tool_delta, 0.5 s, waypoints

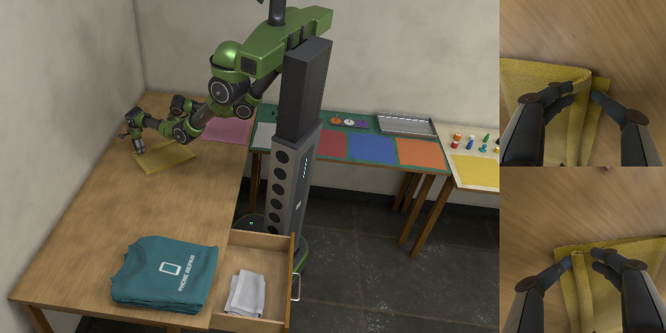R -330 1324 1758, 11 98 -14, 57 -18 -80, 27, tips 0 -24 146, 12 19 146, -12 21 147. L -521 1324 1636, 10 98 -15, -57 19 80, 24, tips 0 21 146, 12 -19 146, -12 -20 147. Base. Camera 2113, 3 65 76, 100 -5 0

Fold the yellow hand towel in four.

R500490497513500500516t500493500i500510500m500509500 L500510496486500500519t500509500i500490500m500490500 B500500500
